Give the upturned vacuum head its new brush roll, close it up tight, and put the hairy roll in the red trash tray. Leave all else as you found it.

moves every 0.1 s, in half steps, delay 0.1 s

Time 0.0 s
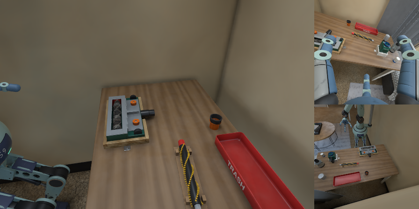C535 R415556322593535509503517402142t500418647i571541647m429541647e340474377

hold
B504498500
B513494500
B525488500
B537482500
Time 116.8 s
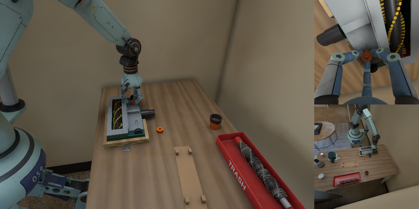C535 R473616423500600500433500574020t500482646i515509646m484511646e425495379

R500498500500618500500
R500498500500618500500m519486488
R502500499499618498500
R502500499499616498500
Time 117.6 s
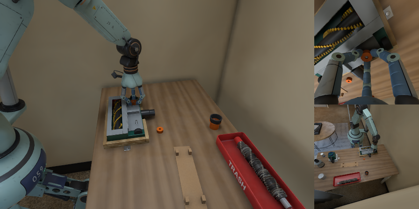C535 R473616423500600500587500549020t500482646i515509646m485511646e426495380

R500498500500618500500
R500498500500616500500
R500500500499620498500i479486487m518485488
R500500500499616498500
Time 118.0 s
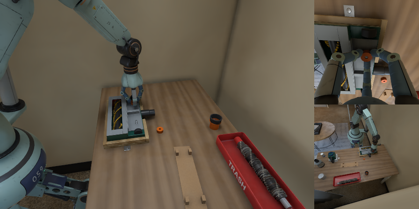C535 R473616423500600500593500462020t500482646i515509646m485510646e426495380

R500498500500616500500
R500498500500618500500
R500500500500618500500
R498500501499618498500
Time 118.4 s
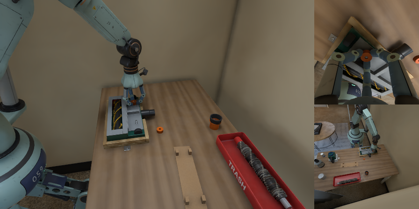C535 R473616423500600500529500404020t500482646i515509646m484510646e426495380

R498498501497616499500
R500500500500610500500
R500500500500570500500
hold
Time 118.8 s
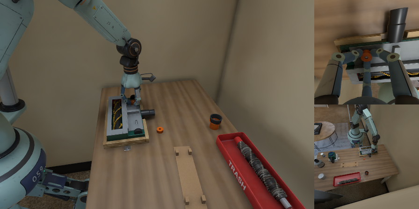C535 R473616423500600500450500413020t500482646i515509646m485510646e426495380

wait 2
R500498500t500509496i489492494m509492495
Rt500501500i499500500m501500500
R500496500t500498500i502501500m498501500
R500496500500494500500t500496500i503502500m497502500
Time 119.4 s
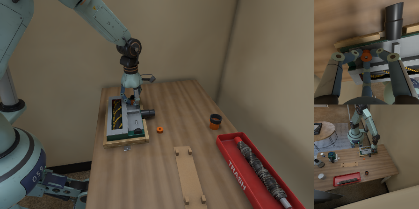C535 R473616423500600500447500415022t500481647i516509647m484510647e426495380

R500492500500452500500t500494499i506503499m495503499
R498488501500406500500t500494500i506503500m494503500
R498492501500384500500t500497500i504502500m496502500
R500496500501380502500m498500500
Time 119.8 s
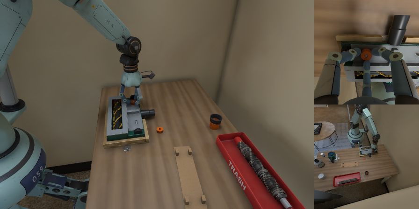C535 R473614423500600500479500402033t500475646i521512646m479513646e425494379

R500498500501382502500
R500500500501380502500
R500500500501382502500
R500500500500382500500
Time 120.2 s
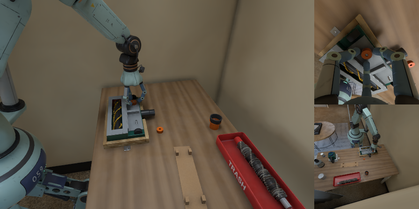C535 R473614423500600500565500424036t500474646i522513647m477513646e425494379

R500500500502384499500
R500500500501382502500
R500500500501382502500
R500500500501382502500
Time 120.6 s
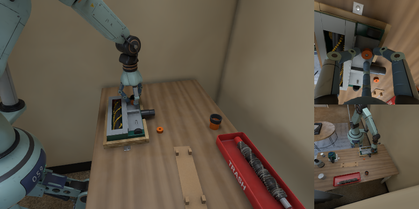C535 R473614423500600500600500503036t500474646i522513647m477513646e425494379

R499500498500384500500
R500500500500382500500
R500500500500380500500
R500500500501384502500
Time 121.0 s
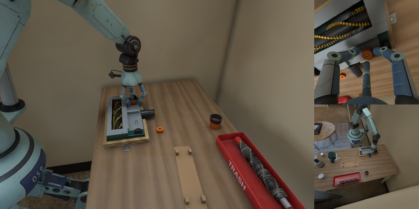C535 R472614423500600500560500580036t500474646i522513647m477513646e425494379

R500500500501384502500
R500500500500380500500
R500504500500380500500
R500506500500382500500
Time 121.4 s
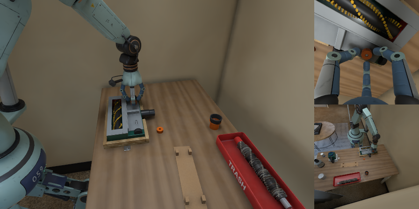C535 R473614423500600500475500597036t500474646i522513647m477513646e425494379

R500510500500380500500
R500510500501382502500
R500508500501382502500
R500504500500390500500i502501501
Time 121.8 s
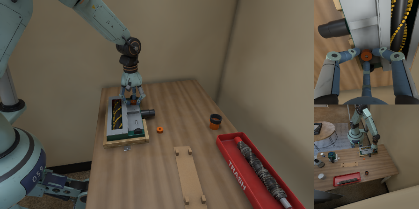C535 R473615423500600500409500541035t500474646i521512646m477513646e425495380

R500502500500434500500
R500500500500476500500
hold
hold
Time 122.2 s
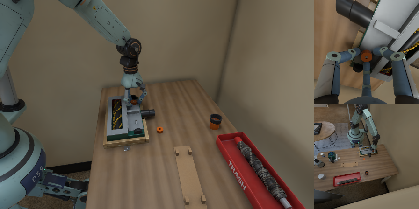C535 R473616423500600499401500489036t500474646i523513647m477513646e426495380

R500500500502504499500t500505500i495497500m504498500
R500500500500506500500
R500498500500506500500t500505500
R500500500t500505500i495497499m504498500
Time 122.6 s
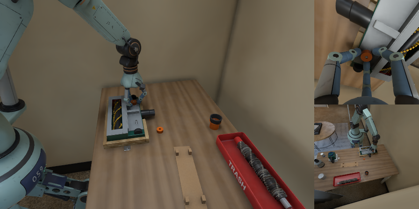C535 R473616423500600500400500491030t500478647i520512647m480512646e425495380

R500500500500500500500t500505500i495497500m503498500
R500500500500508500500t500499500m504498500
R500500500500550500500t500504498i496497498m504497498
R500502500500594500500t500511495i487493493m512493494
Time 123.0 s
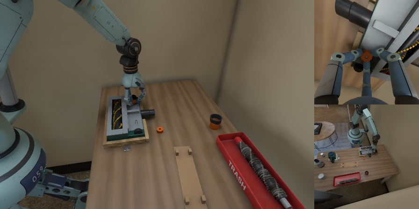C535 R473616423500600500400500494024t500480647i517510648m482511647e425495380

R500502500500614500500t500518491i480489487m519488488
R500500500499618498500t500518491i478489486m520488488
R500500500499618498500
R500500500500616500500
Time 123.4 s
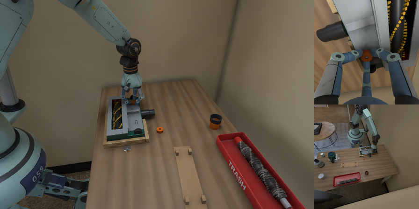C535 R473616423500600500426500567021t500482646i516509646m484510646e425495380

R500500500500618500500i479489487m519489489
R500498500500618500500
R500500500500618500500
R500500500500620500500
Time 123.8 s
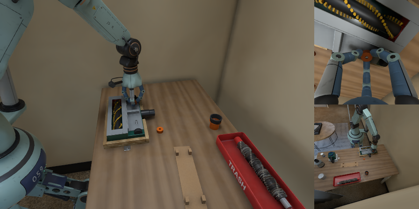C535 R473616423500600500504500600021t500482646i515509646m483509646e425495380

R500498500499620498500
R500500500497616499500
R500500500500616500500
R500498500500618500500
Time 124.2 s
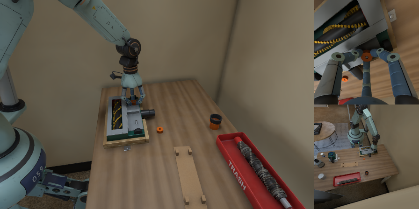C535 R473616423500600500574500567021t500482646i515509646m484510646e426495380

R499500498500620500500
R500500500499618498500
R499500498499618498500
R499500498500618500500
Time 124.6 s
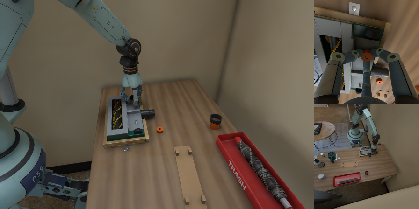C535 R473616424500600500596500474021t500482646i516509646m484510646e426495380

R500500500500618500500
R500500500498618501500
R499500498500618500500
R499500498499616498500
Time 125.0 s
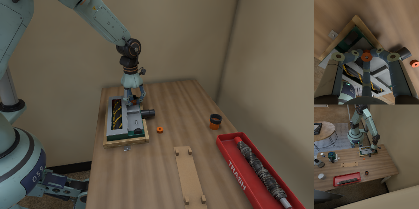C535 R473616424500600500549500413021t500482646i516509646m484510646e426495380

R499500498497618499500
R500500500498610501500
R500500500500568500500
R500500500501524497500
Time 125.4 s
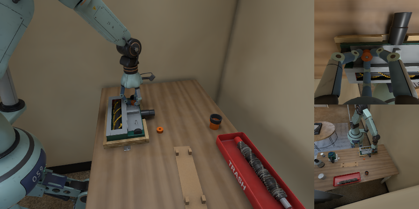C535 R473616423499600500456499410021t500482646i516509646m485510646e426495380

hold
hold
R500498500500500500500t500512494i483491490m513491492
Rt500504499i494497498m505497498
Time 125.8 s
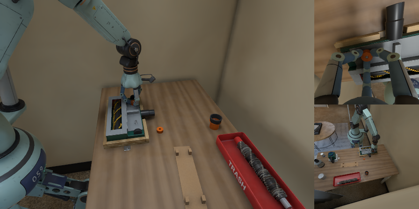C535 R473616423500600500446500416021t500482646i516509646m484510646e426495380

R500496500t500499500i501500500m499501500
R500496500499492498500t500497500i503501500m497502500
R500492500500452500500t500495499i504502499m496503499
R498488501500410500500t500494500i505503500m495503500
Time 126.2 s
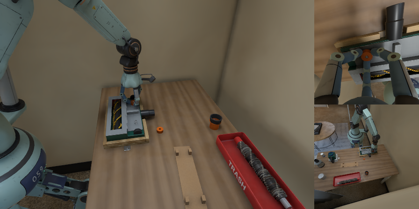C535 R473616423500600500448500414025t500480646i518510647m482510646e425495380

R500490500500392500500i504503500m495503501
R500496500501388502500t500498501m498501501
R500498500501386502500i501501500
R500500500501386502500
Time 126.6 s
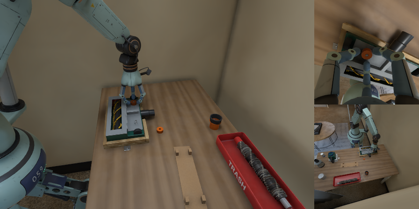C535 R472614423500600500521500402036t500474646i522513647m477514646e425494379

R500500500501386502500
R500500500500386500500
R500500500502388499500
R500500500501386502500
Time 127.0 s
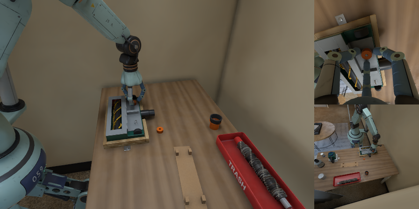C535 R472614423500600500588500452036t500474647i523513647m478513647e425494379

R500500500501386502500
R500500500501386502500
R499500498500388500500
R500500500500388500500
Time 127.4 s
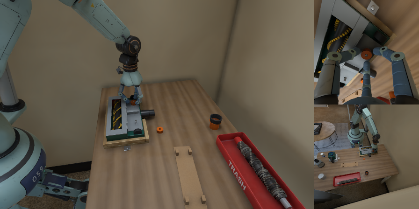C535 R472614423500600500593500536036t500474647i523513647m478513647e425494379

R500500500500388500500
R500500500501386502500
R500500500501386502500
R500500500500386500500
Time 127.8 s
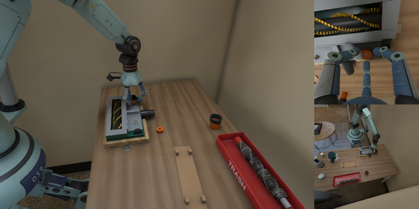C535 R472614423500600500534500594036t500474647i523513647m478513647e425494379

R500504500500388500500
R500506500500386500500
R500510500500384500500
R500510500501388502500
